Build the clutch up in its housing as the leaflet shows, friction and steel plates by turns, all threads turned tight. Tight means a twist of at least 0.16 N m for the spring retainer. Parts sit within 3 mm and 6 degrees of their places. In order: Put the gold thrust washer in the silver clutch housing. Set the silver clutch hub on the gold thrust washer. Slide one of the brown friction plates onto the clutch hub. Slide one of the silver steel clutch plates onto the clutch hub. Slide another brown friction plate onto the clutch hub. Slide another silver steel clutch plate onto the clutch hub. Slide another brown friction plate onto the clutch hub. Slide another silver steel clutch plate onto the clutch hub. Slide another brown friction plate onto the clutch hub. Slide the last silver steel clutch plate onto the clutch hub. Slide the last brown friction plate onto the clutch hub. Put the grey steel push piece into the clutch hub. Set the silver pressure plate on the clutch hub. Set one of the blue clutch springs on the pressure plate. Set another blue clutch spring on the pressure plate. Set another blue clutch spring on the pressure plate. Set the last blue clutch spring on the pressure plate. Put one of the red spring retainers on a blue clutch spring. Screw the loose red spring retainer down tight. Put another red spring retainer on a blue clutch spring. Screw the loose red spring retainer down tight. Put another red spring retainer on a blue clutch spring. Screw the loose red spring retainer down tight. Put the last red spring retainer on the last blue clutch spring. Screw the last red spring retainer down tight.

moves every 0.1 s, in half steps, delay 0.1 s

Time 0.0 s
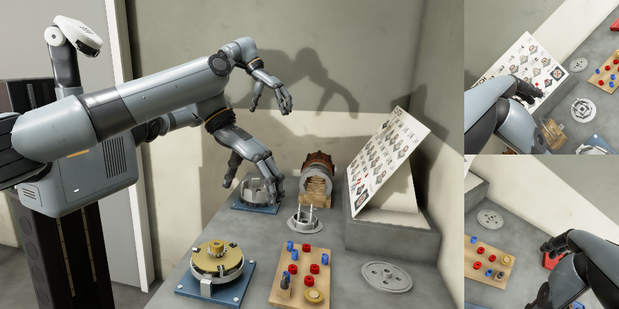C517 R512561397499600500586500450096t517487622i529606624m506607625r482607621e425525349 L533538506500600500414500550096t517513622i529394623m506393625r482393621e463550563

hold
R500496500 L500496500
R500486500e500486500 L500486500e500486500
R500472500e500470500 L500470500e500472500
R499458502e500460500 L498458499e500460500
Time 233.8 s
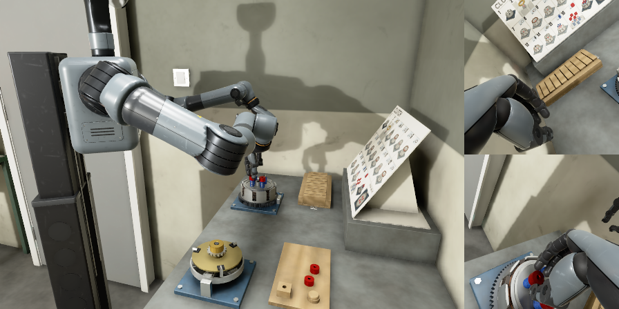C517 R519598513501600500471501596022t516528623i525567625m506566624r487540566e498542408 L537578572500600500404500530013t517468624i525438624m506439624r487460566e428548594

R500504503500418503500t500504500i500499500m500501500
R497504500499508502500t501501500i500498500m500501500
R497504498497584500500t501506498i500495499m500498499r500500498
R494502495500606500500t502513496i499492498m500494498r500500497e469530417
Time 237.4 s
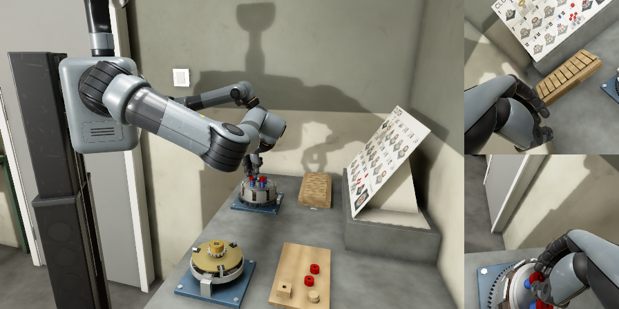C517 R519598513500600499463501593013t516533622i525563624m506562624r487540561e497543411 L537578572500600500405500530013t517468624i525438624m506439624r487460566e428548594

R497502500503600500500r500501497
R497502500501604498500
R496502502500612500500
R498502503500618500500r500501499
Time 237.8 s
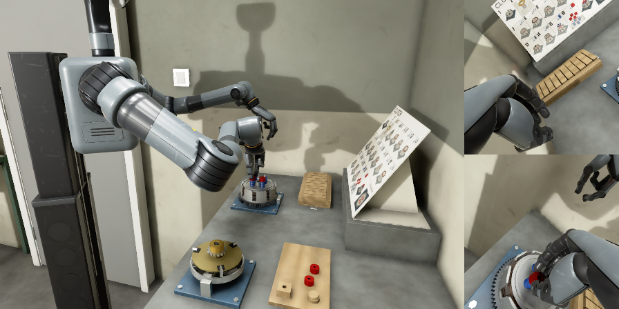C517 R519598513500600499537501593012t517534622i525563624m506562624r487541558e490552403 L537578572500600500405500530013t517468624i525438624m506439624r487460566e428548594

R500502503501620498500
R500502503500622497500t501506498i500495499m500497499
R500502503498622499500t500501500i500499500m500499500r500499500
R499500502498584499500t500499500i500501500m500501500
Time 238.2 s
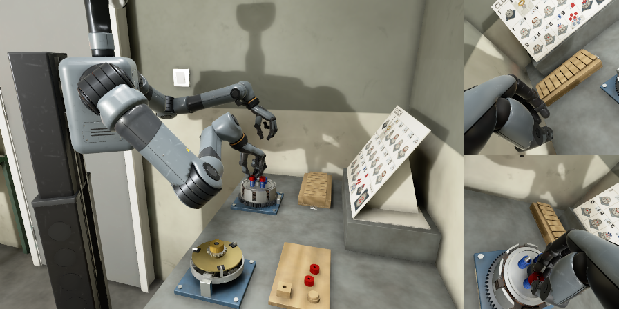C517 R519598514499600501595501531012t517534623i525563624m506562624r487542557e481567418 L537578572500600500404500530013t517468624i525438624m506439624r487460566e428548594

R500496500498494499500t500499500i500502500m500502500
R500494497498416499500m500502500e528472420
R499492494500384500500
R499492494500380500500
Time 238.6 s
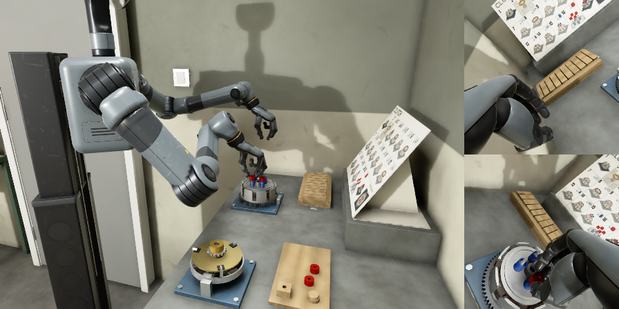C517 R519597514500600500593500536016t516532623i525565624m506564624r487541557e482565414 L537578572500600500404500530013t517468624i525438624m506439624r487460566e428548594

R501496498500380500500t500498500r500500504
R502498501502382501500t500497500r500499505e548420449
R503498500502388501500m500501500r500499506
R504496498502394501500t500498501i500501500r500500505
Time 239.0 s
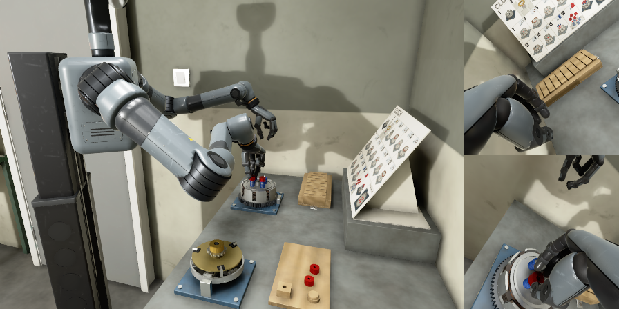C517 R518597514500600499541501591018t516530623i525565625m506565624r487541560e489554404 L537578572500600500405500530013t517468624i525438624m506439624r487460566e428548594

R504498498500398503500t500498501r500500504
R503502500500398503500i500500501m500501501r500500504
R502504501500394503500t500505500i500496500m500496501r500500502
R502506504500388503500i499494500m500501501
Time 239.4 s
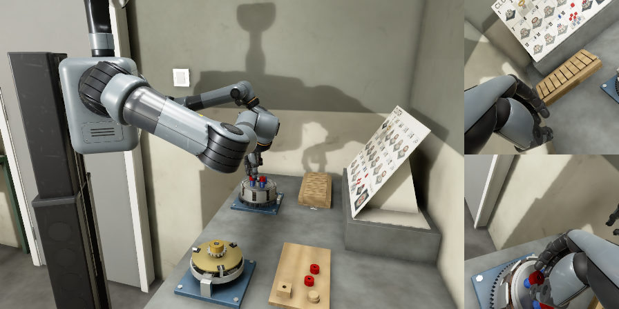C517 R519598513501600499466501594022t516528624i525566625m506566624r487540566e498541409 L537578572500600500404500530013t517468624i525438624m506439624r487460566e428548594

R500504503500442503500t501502499i500497499m500500499
R498502499499536502500t501503499i500497499m500499499r500500499
R498502496500596500500t501510497i500495498m500495498r500500497
R497500498502608501500t501514496i499493498m500493498e463540422
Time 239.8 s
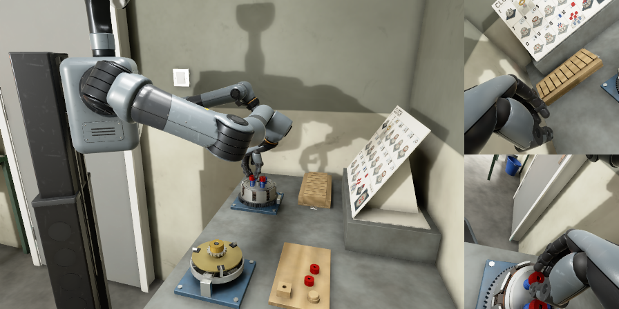C517 R519599514500600499438501578017t517531623i525564625m506565624r487540566e500540417 L537578573500600500404500530013t517468624i525438624m506439624r487460566e428548594

R497500500502606501500i499492498r500500497e454556443
R498502503500604500500t502512496i499491497m500493497r500500497
R498502503501606498500r500500497
R499502502501612498500m500494498r500500497
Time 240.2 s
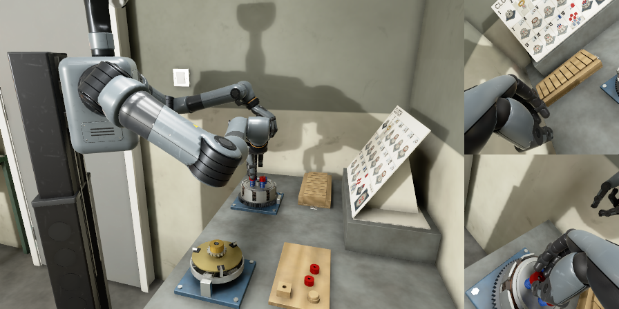C517 R519598513499600499521501598013t516534623i525563624m506563624r487540562e490553403 L537578572500600500405500530013t517468624i525438624m506439624r487460566e428548594

R499500502501618498500r500500497
R500500503498622499500
R500500503498622499500t502509497i499494498m500495498
R500500503498622499500t500503499i500498499m500499499r500500501
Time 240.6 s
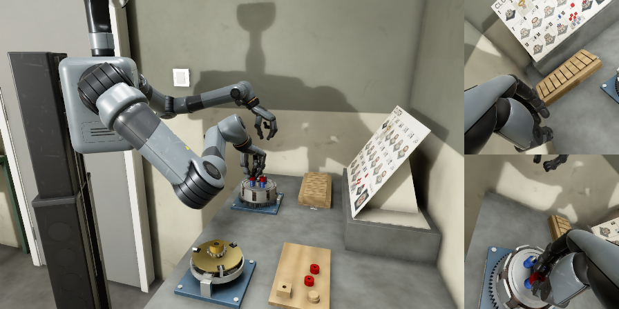C517 R519598514499600500588501547013t516534622i525563624m506563624r487540559e480568417 L537578572500600500404500530013t517468624i525438624m506439624r487460566e428548594

R500498500500606497500t500499500i500501500m500501500
R498496499498522499500t500499500i500502500m500502500
R500492497498432499500t500499500m500502500e524480437
R501492496498390499500m500501500e539460400
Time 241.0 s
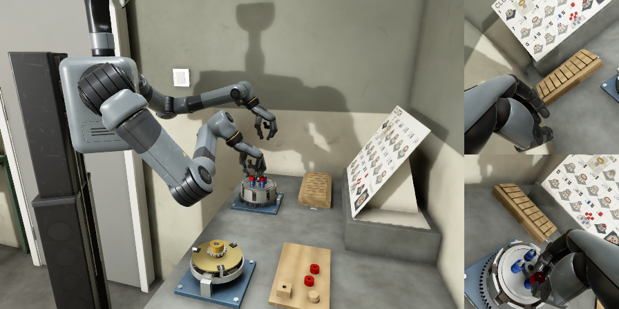C517 R519598515499600501600501501016t516532623i525564624m506564624r487540560e476571427 L537578573500600500404500530013t517468624i525438624m506439624r487460566e428548594

R499494494500382500500t500499500r500500501e538448405
R500496497500380500500t500497500i500501500r500500504
R500496500502380501500t501497501r500500505
R502498501502386501500t501497501r500500505
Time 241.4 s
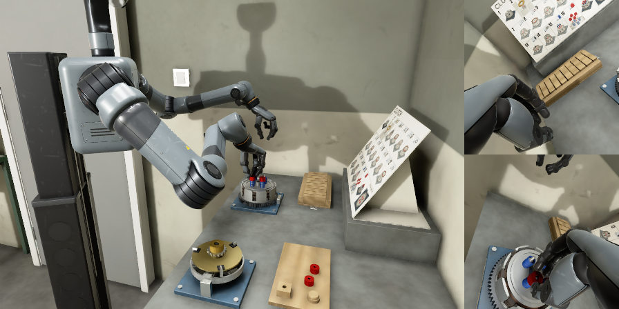C517 R518597513500600499565501576018t516531623i525565624m506565624r487540561e485561407 L537578572500600500405500530013t517468624i525438624m506439624r487460566e428548594

R506498499502392501500
R506500499500396503500r500500502e544442525
R503500500500396503500
R500502503500392503500t500505500i500496500m500496500
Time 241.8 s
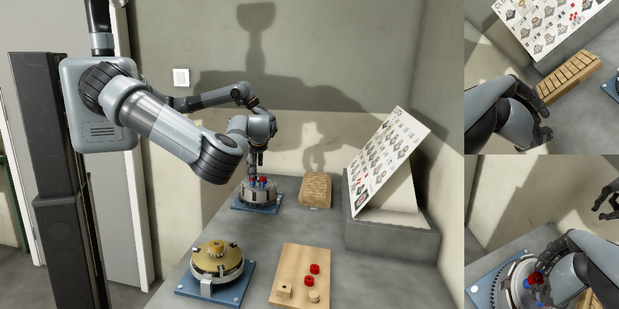C517 R519597513501600499480501598021t517528623i525566624m506565624r487540566e496544408 L537578572500600500404500530013t517468624i525438624m506439624r487460566e428548594

R502504504500386503500
R500504503500426503500t500505500i500501500m500501500
R497504500499518502500t500502499i500500499m500501500
R497504498499586502500t500504498i500499499m500500499r500500498
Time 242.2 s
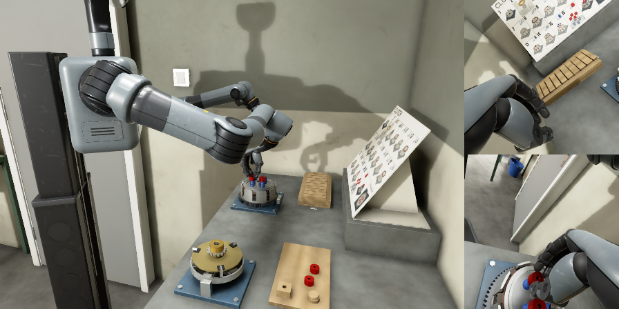C517 R520598514500600500427500568015t517532624i525564625m506563624r487540567e500541421 L537578573500600500404500530013t517468624i525438624m506439624r487460566e428548594

R495502496502604501500t500505498i500496499m500497499r500500497
R494500498500602500500t502506499i500496500
R496500502500602500500t502506499i500495499m500496499r500500497
R496502505503600500500r500500497e457556476
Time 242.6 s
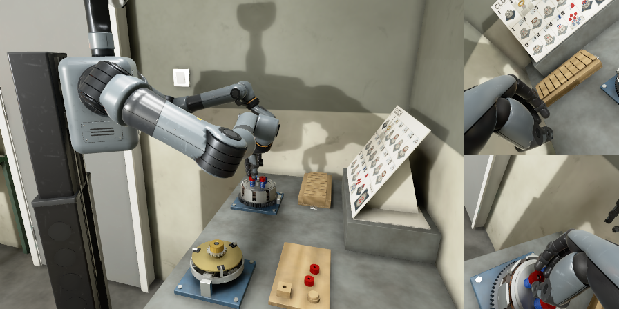C517 R519598513500600499487501599015t516533623i525565624m506564624r487540564e496545406 L537578572500600500405500530013t517468624i525438624m506439624r487460566e428548594

R495504503501606498500t502503499i500496499m500497499
R496502502500616500500r500501499
R498502503501620498500
R499502504501622498500
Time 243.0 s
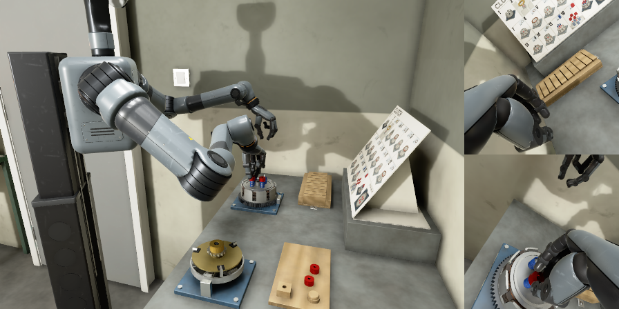C517 R519598513499600499561501580014t516533623i525564624m506563624r487540561e486558406 L537578572500600500405500530013t517468624i525438624m506439624r487460566e428548594

R500502503498624499500t500501500i500499500m500499500
R502502501498622499500t499499500i500501500m500501500r500499500e469536616
R500500500498560499500t500498500i500503500m500502500
R500498500498464499500t500498500i500503500m500502500
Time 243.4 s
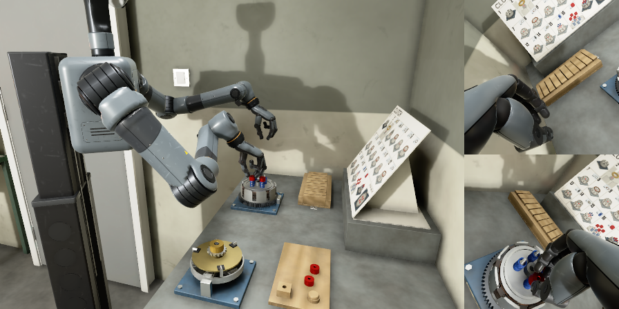C517 R519598514499600501600501503013t516533623i525563624m506563624r487541561e478570426 L537578572500600500404500530013t517468624i525438624m506439624r487460566e428548594

R500494497498402499500e530468411
R499492494500384500500i500500501
R501496496502380501500t500498500r500500501
R500502500502380501500t500498501i500501500m500501501r500500506
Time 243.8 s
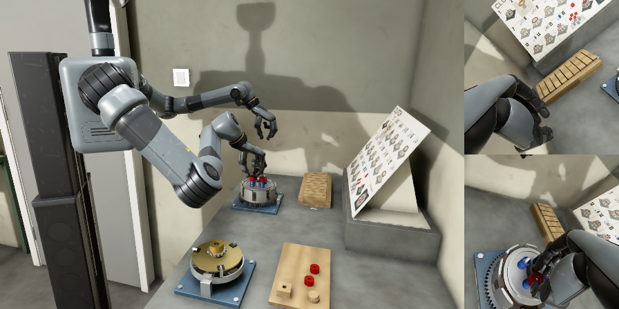C517 R519597514500600499585501552017t516531623i525566624m506564624r487540561e483564413 L537578572500600500405500530013t517468624i525438624m506439624r487460566e428548594

R502502501502386501500t500502501i500495500m500497501
R503504500502394501500i500499500
R503504500502412501500t501500500m500500499
R501502498503450502500t501503499i500499499m500500499r500500499
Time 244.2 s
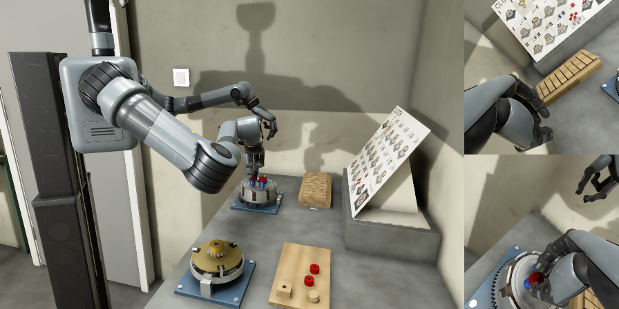C517 R519598513501600499517501598015t516532624i525564625m506563625r487540567e492550403 L537578572500600500404500530013t517468624i525438624m506439624r487460566e428548594

Rt500505498i500497499r500500497
R499500502500498500500t500507498i500496499m500497500
Rt500507498i500495499m500496499r500500497
Rr500500497
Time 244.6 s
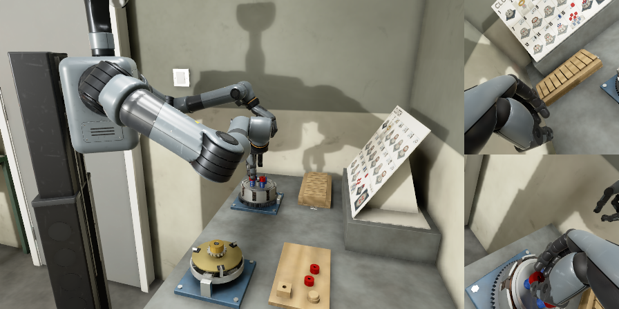C517 R519598513500600500495500600015t517532623i525564625m506563624r487540565e494546404 L537578572500600500404500530013t517468624i525438624m506439624r487460566e428548594

Rm500497499r500500497
Rt500505499i500497499m500498500r500500497
R500502500499528502500r500501498
R500502500499570502500
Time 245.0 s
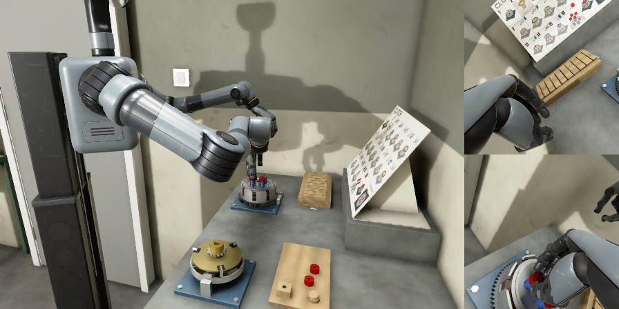C517 R519598513500600500495500600014t517532623i525563625m506562624r487540561e494546405 L537578572500600500404500530013t517468624i525438624m506439624r487460566e428548594

R498502499500596500500r500501500
R497502500501610498500i500499500
R499502502501618498500r500500501
R502504501498622499500i500499500m500497498
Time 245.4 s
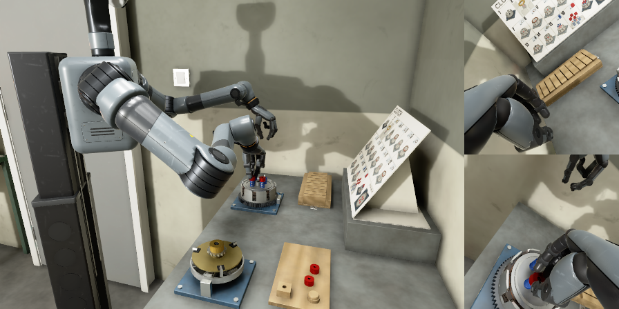C517 R518598514499600500555501583013t515533623i525562624m506563625r487541560e487556405 L537578572500600500404500530013t517468624i525438624m506439624r487460566e428548594

R502504501498622499500t501502500m500497499
R500504503498622499500t501500500i500499500m500500501e468542610
R499502502498586499500t500499500i500501500m500502501r500500499
R500498500498496499500t500498500i500502500m500503500
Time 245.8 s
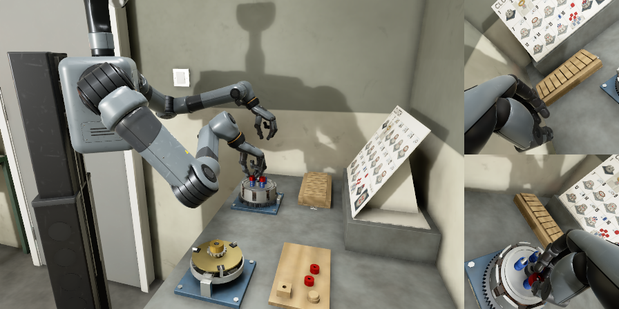C517 R519598514499600501600501509012t515533623i525562624m506562624r487541561e479569424 L537578572500600500404500530013t517468624i525438624m506439624r487460566e428548594

R501496496498418499500t500497500i500503500m500503500
R501494493498388499500t500497500i500504500m500503500e534456399
R499494494500382500500t500495500m500504500r500500501
R500496497502382501500t501496500i500503500r500499504
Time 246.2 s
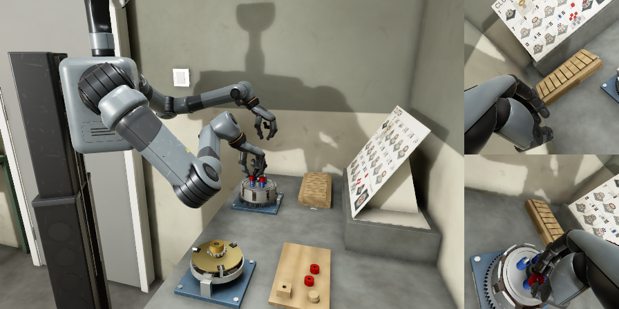C517 R519597514500600499590500544019t515530623i525565624m506566625r487541560e482565415 L537578572500600500404500530013t517468624i525438624m506439624r487460566e428548594

R500496500502384501500t501496501m500501500r500499505
R503496500502390501500r500499505
R505496497502396501500i500501500r500500503
R505496497502398501500
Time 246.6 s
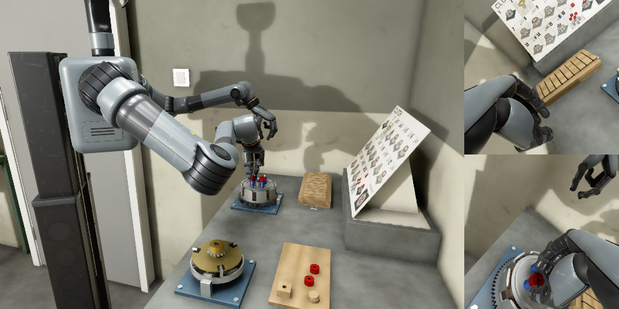C517 R518597514500600499525501597026t516526624i525568624m506569625r487540565e491550403 L537578572500600500404500530013t517468624i525438624m506439624r487460566e428548594

R503498500502400501500t501500500
R503500502500394503500
R502504504500388503500
R500506503500416503500
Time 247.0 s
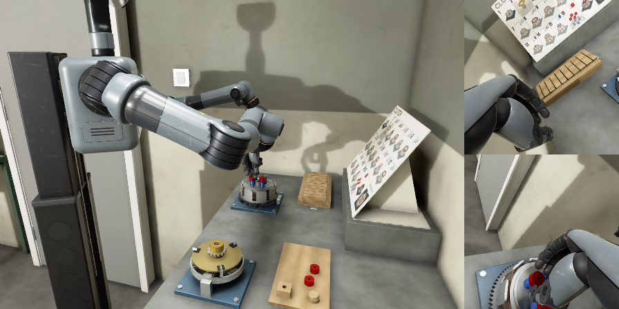C517 R519598513501600499452501588027t517525624i525568624m506568625r487540566e499540412 L537578572500600500404500530013t517468624i525438624m506439624r487460566e428548594

R500510503500462503500t500502500m500498500
R500508500500492500500t499506500i500496501m500495500
R500504500m500495500
Rt500506500i500495500m500494500
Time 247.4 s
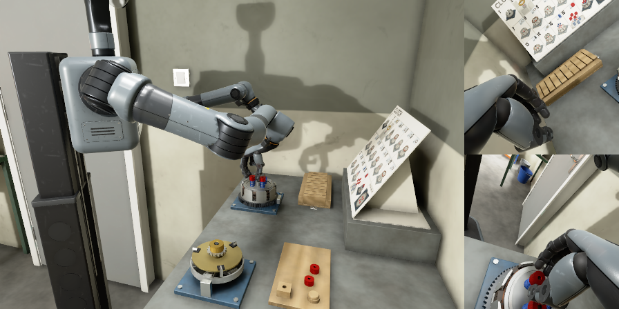C517 R519599514500600500423500564023t517527624i525568625m506566625r487540566e501540423 L537578572500600500404500530013t517468624i525438624m506439624r487460566e428548594

Rt500502499i500498499m500499499
Rt501507498i500496499m500497499
Rt501512496i499494498m500495498r500500497
Rt501517494i499491497m500493497
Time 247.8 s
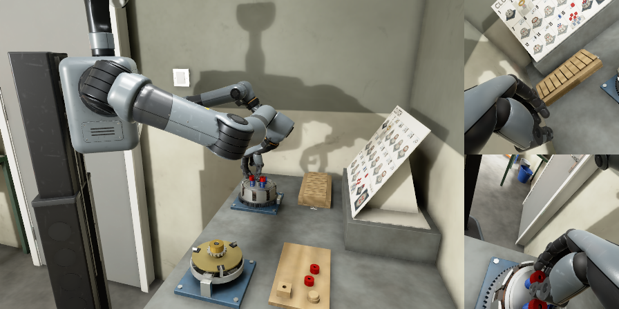C517 R520600514500600500423500564016t517531624i525564625m506563624r487540566e501540423 L537578572500600500404500530013t517468624i525438624m506439624r487460566e428548594

Rt503525491i499487496m500489495r500500497
Rt504529487i499484494m500487493r500500497
R498498499500516500500t504529487r500500497
R498500499500538500500t504529487i499484494m500486493r500500497
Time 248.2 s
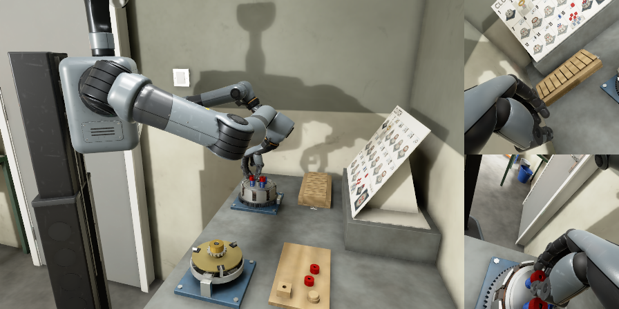C517 R520600513500600500423500564013t516533623i525563624m506562624r487540563e501540423 L537578572500600500404500530013t517468624i525438624m506439624r487460566e428548594

R498500499500552500500r500500497
R498498499500556500500m500486494
R500500500500556500500
R500500500500554500500m500485493r500501498
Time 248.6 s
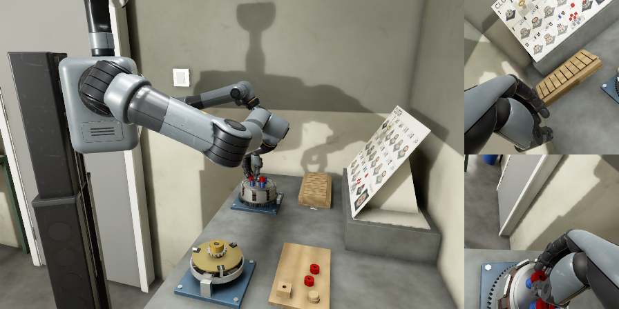C517 R519600513500600500449500586012t515534623i525563624m506562624r487540559e499542414 L537578572500600500405500530013t517468624i525438624m506439624r487460566e428548594

R500500500501554498500
R500500500501556498500
R500500500500556500500t508529487r500502499
R500500500500554500500
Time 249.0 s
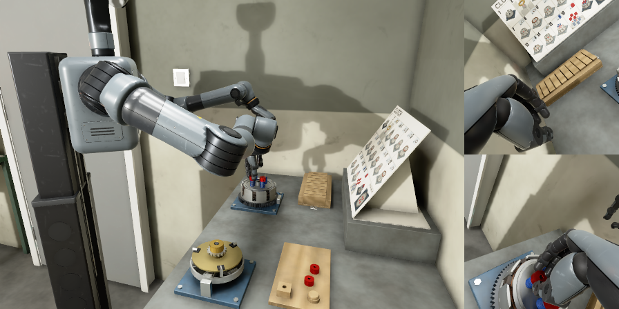C517 R519600513500600500487500599012t514534623i525563624m506562624r487541557e496544406 L537578572500600500404500530013t517468624i525438624m506439624r487460566e428548594

R500500500500554500500
R500500500500556500500
R500500500500546500500
R500498500501530498500
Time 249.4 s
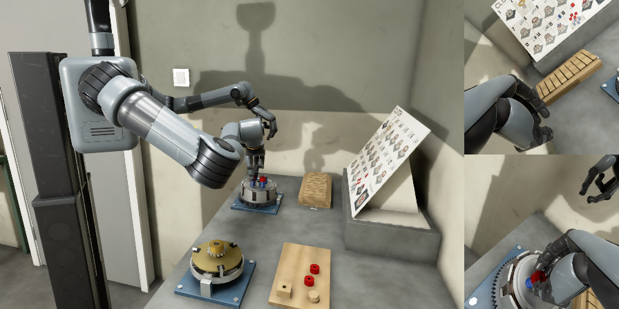C517 R519600513500600500527500596013t514534623i525563624m506562624r486543556e491550403 L537578572500600500404500530013t517468624i525438624m506439624r487460566e428548594

R500498500501522498500
R500498500500520500500t510529487
R500498500500518500500
R500500500500518500500
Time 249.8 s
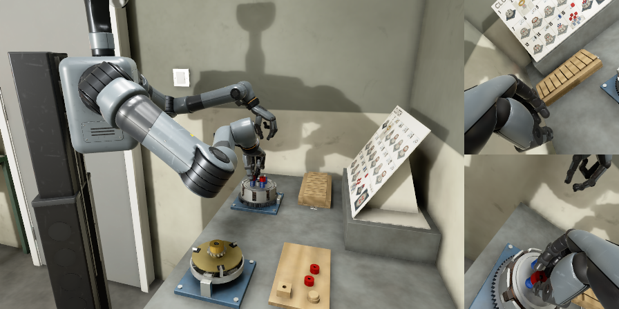C517 R519600514500600500545500589013t513534623i525563624m506563624r486543556e489554403 L537578572500600500404500530013t517468624i525438624m506439624r487460566e428548594

R500500500500496500500
Rt511530487
hold
hold
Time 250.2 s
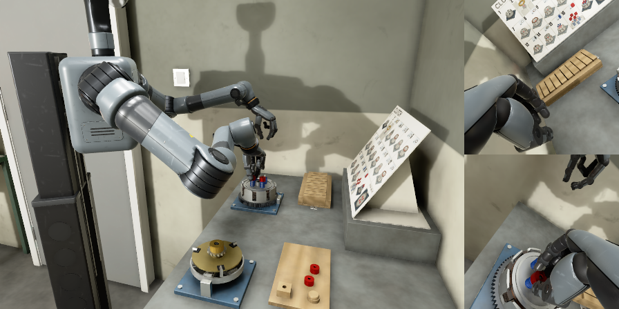C517 R519600514500600501545500589013t514533623i525563624m506562624r486543556e488554404 L537578572500600500404500530013t517468624i525438624m506439624r487460566e428548594

hold
Rt507520493i499490497m500490496
Rt502505499i500498499m500498499
Rt500499500i500501500m500501500
Rt500499500i500501500m500501500
Rt500499500i500502500m500502500
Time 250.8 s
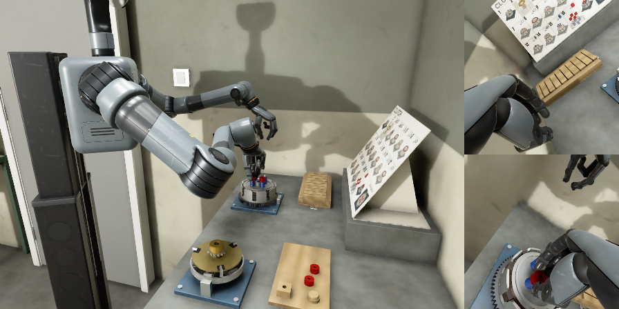C517 R519600514500600501546500589016t514531623i525564624m506563624r486543556e488554403 L537578572500600500404500530013t517468624i525438624m506439624r487460566e428548594

Rt500498500i500502500m500502500
Ri500503500m500502500
Ri500501500m500501500
Rt501498500i500499500r500499503
Rt502498500i500499500r500499505
Rt502498500r500499505
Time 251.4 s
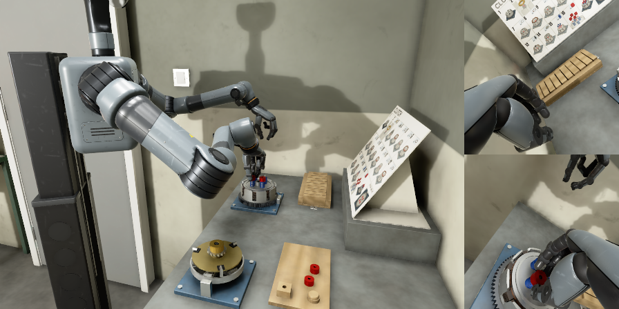C517 R519600514500600501546500589021t514528623i525566624m506566624r487542558e488554404 L537578572500600500404500530013t517468624i525438624m506439624r487460566e428548594

Rt502499500m500501500r500499505
R500496500r500499505
R500484500r500499504
R501472493t500496500i500505500m500504500r500499503
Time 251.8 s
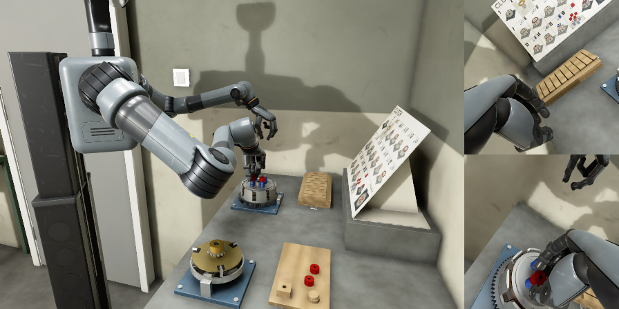C517 R519599514500600500546500589023t517527623i525566624m506567624r487541564e488554404 L537578572500600500404500530013t517468624i525438624m506439624r487460566e428548594

R507458475500496500500m500504500
R517454450500492500500t500496500
R531468412500486500500m500502500
R538484385500482500500
